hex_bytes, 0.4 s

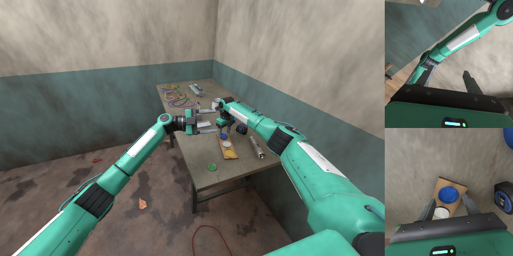R 205 583 695, 5 100 -8, 81 1 58, 67. L 92 350 502, 100 -9 -2, -5 -72 69, 74. Camera 1444, 0 61 79, 100 0 0

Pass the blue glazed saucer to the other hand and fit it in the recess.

7C17F74F0800800800552800800800800800800535
